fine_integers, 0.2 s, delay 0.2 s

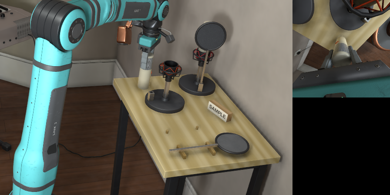R 487 474 106, -1 0 -100, -56 -83 0, 45. Camera 50 -1130 944, 23 83 -51, 97 -20 12
48732,47406,10568,30038,-9108,-102,4512

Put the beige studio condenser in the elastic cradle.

48660,47324,13970,29716,-10300,-56,3513
